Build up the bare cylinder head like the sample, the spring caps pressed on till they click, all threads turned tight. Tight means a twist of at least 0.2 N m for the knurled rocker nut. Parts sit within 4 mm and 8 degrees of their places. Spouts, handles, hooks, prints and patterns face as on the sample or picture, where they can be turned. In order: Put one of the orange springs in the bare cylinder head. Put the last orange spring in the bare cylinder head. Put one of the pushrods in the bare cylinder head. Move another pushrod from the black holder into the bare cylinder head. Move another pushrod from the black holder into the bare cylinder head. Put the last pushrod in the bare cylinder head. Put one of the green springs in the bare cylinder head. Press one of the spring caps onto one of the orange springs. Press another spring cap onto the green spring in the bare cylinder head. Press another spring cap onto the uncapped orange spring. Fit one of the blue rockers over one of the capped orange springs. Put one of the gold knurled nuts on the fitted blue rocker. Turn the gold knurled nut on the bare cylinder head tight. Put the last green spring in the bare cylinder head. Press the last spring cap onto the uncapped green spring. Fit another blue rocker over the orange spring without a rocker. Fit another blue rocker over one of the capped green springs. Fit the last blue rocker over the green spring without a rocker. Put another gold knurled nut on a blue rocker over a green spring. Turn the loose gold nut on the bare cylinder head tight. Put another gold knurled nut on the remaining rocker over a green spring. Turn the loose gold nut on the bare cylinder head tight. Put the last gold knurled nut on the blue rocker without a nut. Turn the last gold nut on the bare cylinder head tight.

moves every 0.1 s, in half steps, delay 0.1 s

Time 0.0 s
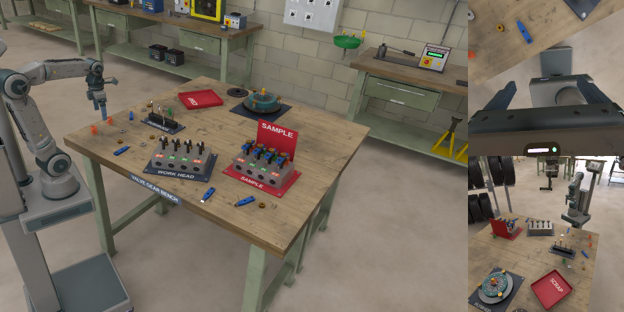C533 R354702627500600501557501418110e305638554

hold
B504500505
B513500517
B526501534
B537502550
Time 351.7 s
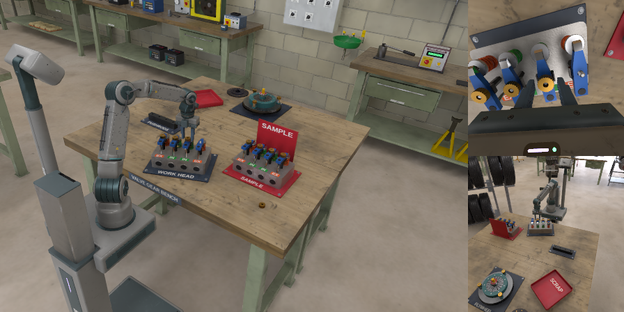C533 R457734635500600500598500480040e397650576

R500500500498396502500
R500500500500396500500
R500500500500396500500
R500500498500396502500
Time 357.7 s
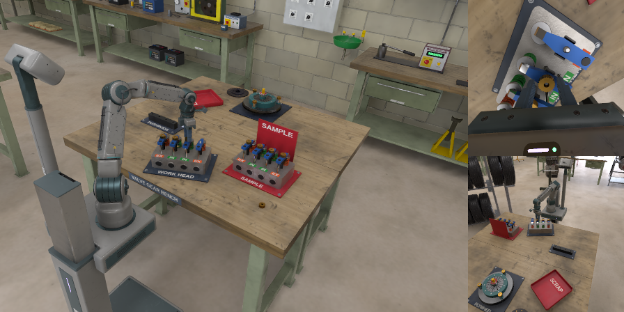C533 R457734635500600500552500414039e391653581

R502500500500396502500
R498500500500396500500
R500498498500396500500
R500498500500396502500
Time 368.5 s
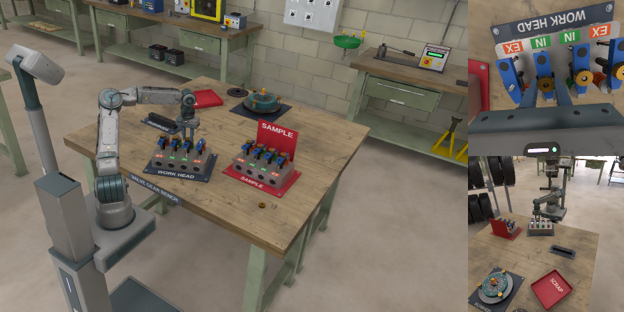C533 R457736635499600501406499534029e378671598

R500500498500586498500e486534523
R500500498500566498500
R500500498498536498500
R500500498498512498500
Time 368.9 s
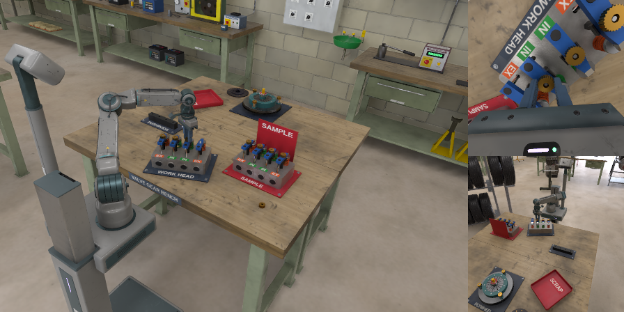C533 R457736635500600501440499580029e375678603

hold
hold
R500498498498474500510
R500498498498446500500
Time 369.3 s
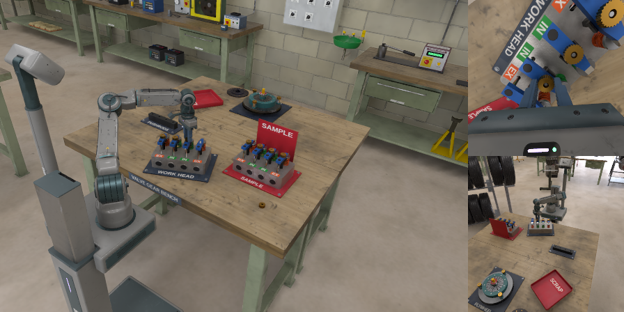C533 R457736635500600501440499580029e375678603

R502498500500420500500
R502498500500404500500e510470480
R500498500500396500500
R500498500500396500500
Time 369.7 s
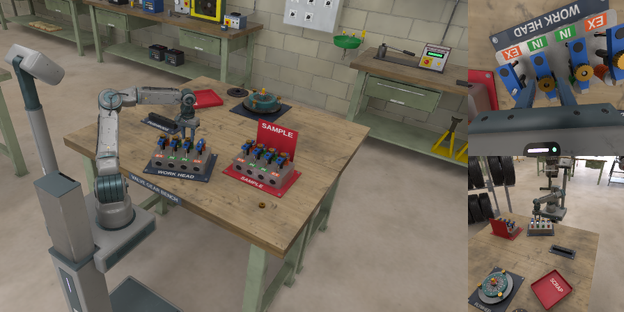C533 R457735635500600500404500529039e377673599

R500498500500396502500
R500498500500396502500e518468474
R500498500500394500500
R500500500500394500500
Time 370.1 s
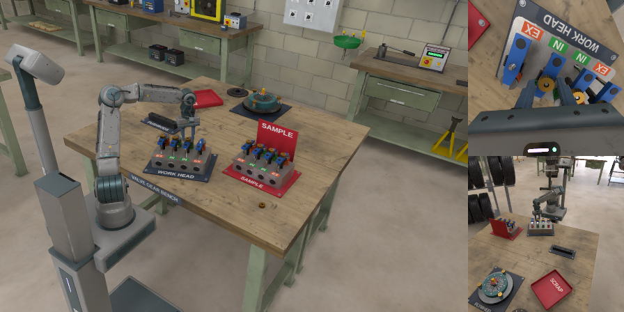C533 R457735635500600500412500452039e381665593

R500500498500396502500
R502500498500396502500e521476474
R500500500500396500500
R498500500500396500500
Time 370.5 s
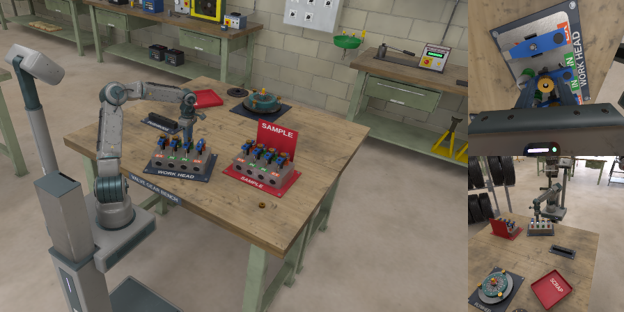C533 R457735634500600500473500404039e386658587

R500498500500396502500
R502500500500396502500e525484479
R500500500500396500500
R498500500500396500500
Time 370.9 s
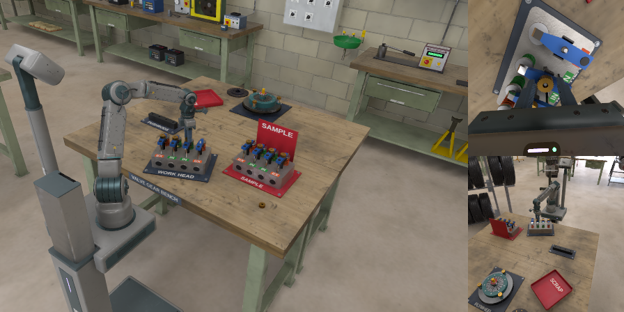C533 R457735635500600500549500413039e391654581

R500498500500396502500
R502500500500394502500e521490484
R500502500500394500500
R498500500500396500500
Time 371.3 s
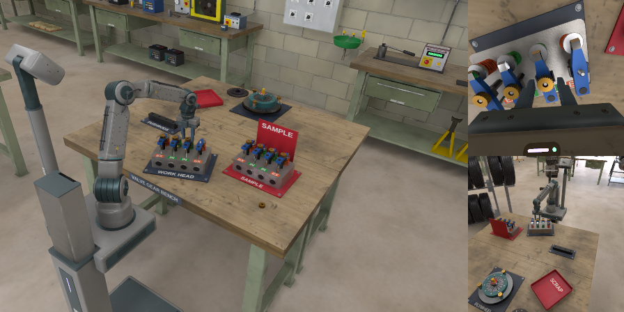C533 R457735635500600500597500474039e396651577

R500500500500396502500
R502500500500396502500
R500500500500396500500e514496489
R500502500500396500500
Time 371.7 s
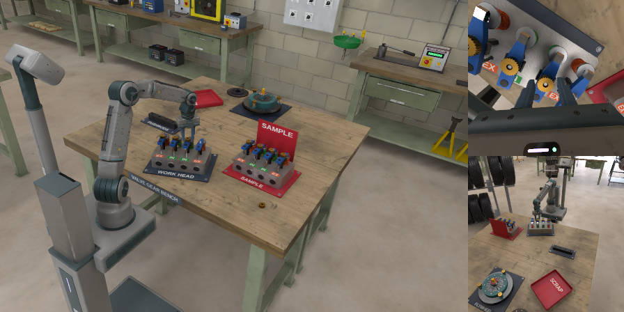C533 R457735635500600500581500559039e402649572

R500502500500396500500
R502502500500398502500
R500502498500414502500
R498502500500438500487
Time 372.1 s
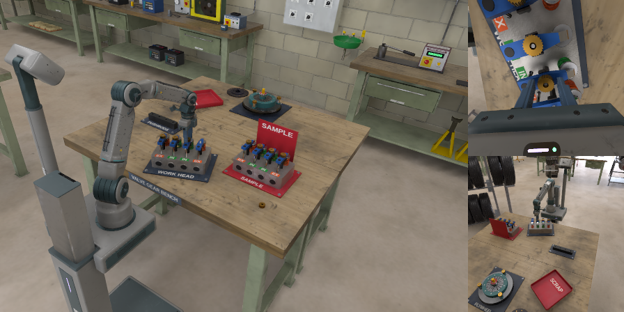C533 R457735635500600500527500596039e405648570

R498500500500488500500
R500500500500540500500
R500500500500576500500e482504514
R500500500500596498497
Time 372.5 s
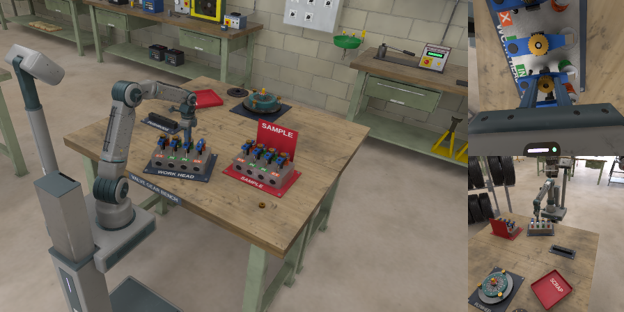C533 R457736635500600500531500595029e406648570

R500500500500604498500
R500500500500606500500
R500500500500606498500
R500500500500604498500e477508519
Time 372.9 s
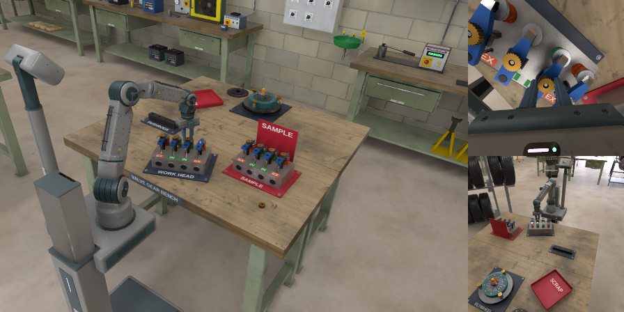C533 R457736635500600500589500546029e402649573

R500500500500604500500
R500500500500606500500
R500500500500606498500
R500500500500604498500e475512521
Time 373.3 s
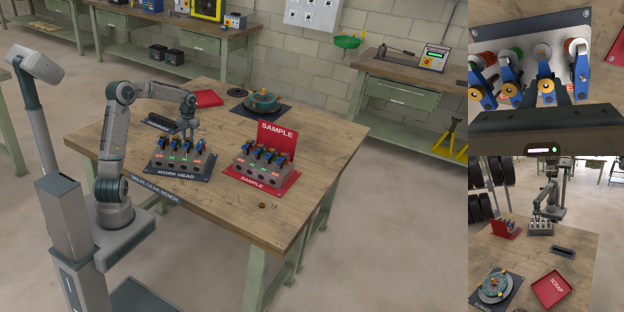C533 R457736635500600500595500469028e397651576

R500500500500604498500
R500500500500604498500
R500500500500606498500e474518523
R500500500500606498500
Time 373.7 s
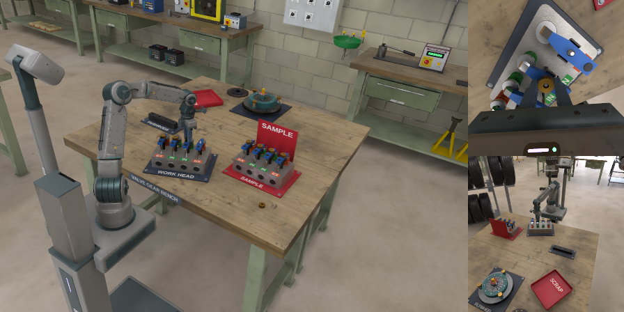C533 R457736635500600500545500410028e392653580

R500500500500604498500
R500500500500604498500e473524530
R500500500500604498500
R500500500500604498500
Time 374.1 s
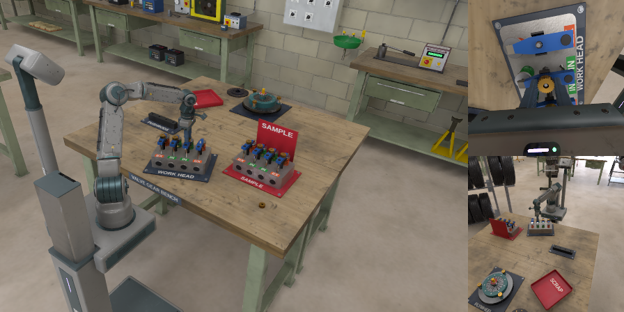C533 R457736635500600500467500406028e387658586

R500500500500606500500
R500500500500606500500e476534533
R502498500498604498500
R502498500498604498500
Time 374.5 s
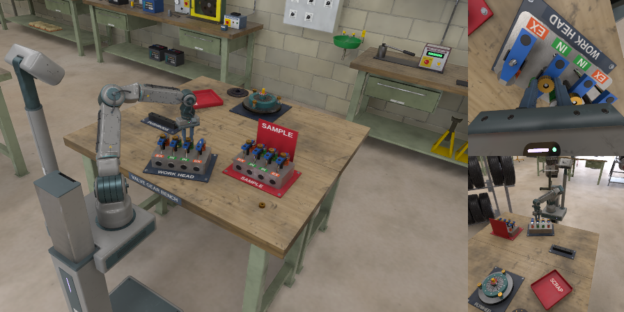C533 R457736635500600500410500457028e381664592

R502498500500604498500
R502498500500604498500e483538528
R500498500500606498500
R500498500500602498500
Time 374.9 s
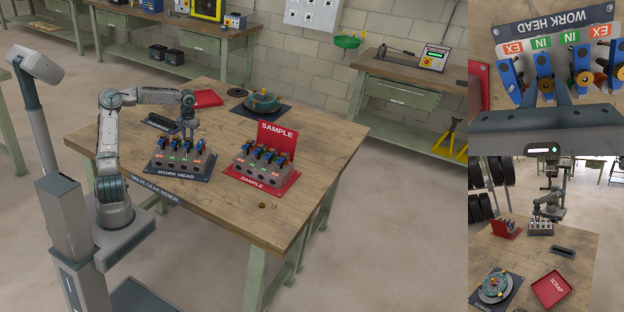C533 R457736635500600500406500534028e377672598

R502498500500586498500
R502498500500566498500e491526518
R502498500500536498500
R502498500500512498500
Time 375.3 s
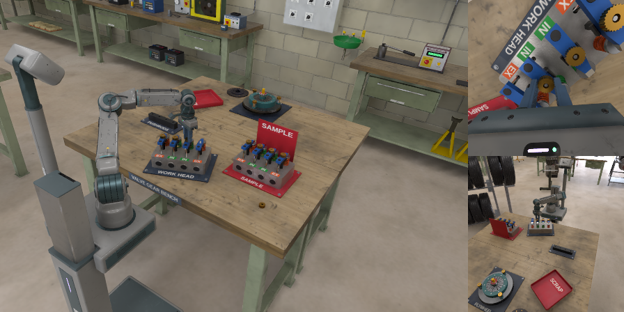C533 R457736635499600500440499580028e375678603

hold
hold
R502498500500474498511
R502496500500444500500
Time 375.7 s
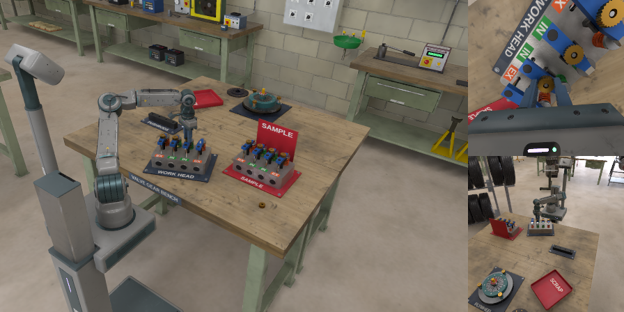C533 R457736635500600500440499580028e375679603

R502496500500420500500e506472480
R500498498500404500500
R498498500500396500500
R500498498500394500500e513466473
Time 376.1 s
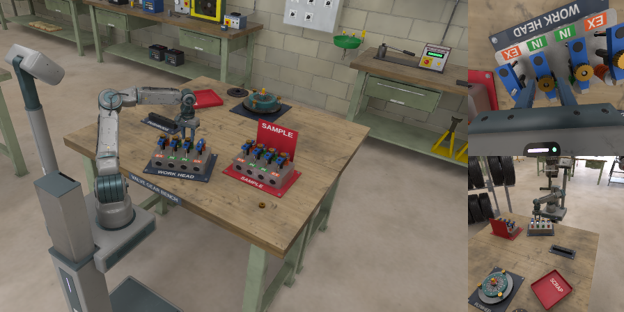C533 R457735635500600500404500529039e377673599

R500500498500394500500
R500500500500396502500
R500498500500396502500
R502498500500394500500e520470474
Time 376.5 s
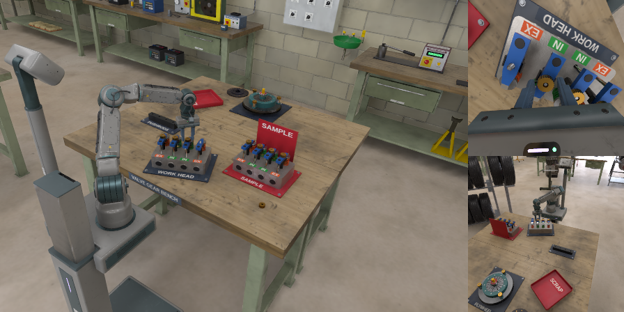C533 R457735635500600500412500452039e381665593

R500500500500394500500
R500500500500396502500
R502500500500396502500e523476473
R500500500500396500500
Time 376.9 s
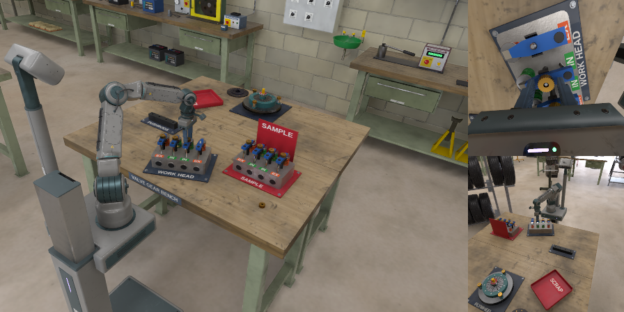C533 R457735635500600500483500402039e387657586

R498502500500394500500
R500502498500394502500
R502502498500396502500e523486479
R500502500500398500500
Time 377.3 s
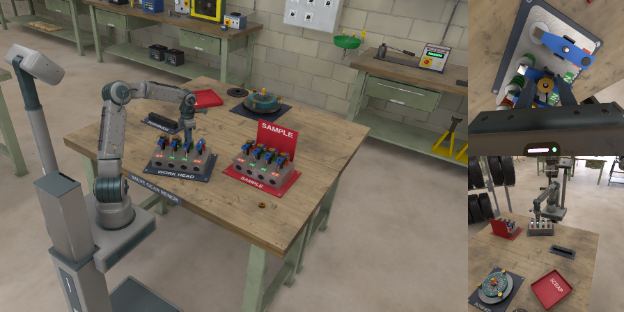C533 R457736634500600500558500419039e393653580

R498502502500414500500
R500500500500440502486
R502500500500490500500
R500500500500538500500
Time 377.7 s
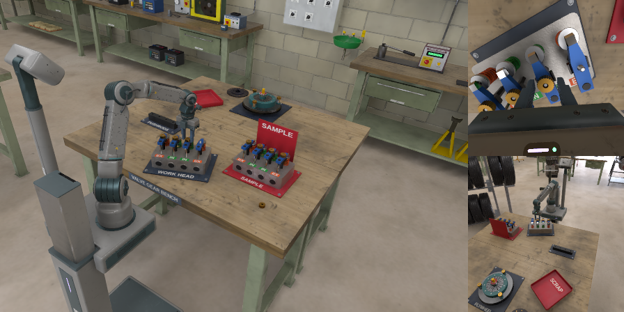C533 R457736635500600500588500452029e396651577

R500500500500574500500e479512520
R500500500500594498500
R500500500500602498500
R500500500500602500500
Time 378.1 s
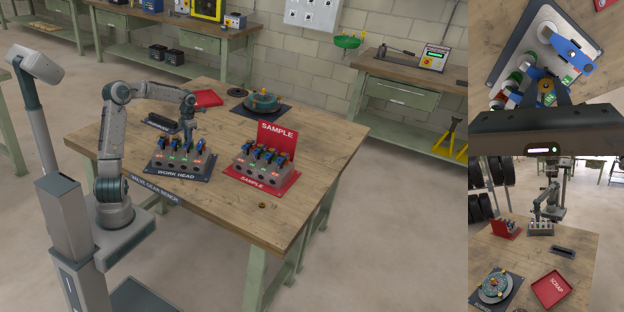C533 R457736635500600500538500407029e391654582

R500500500500600500500
R500500500498600498500e473524530
R502500500498602498500
R502500500500602498500
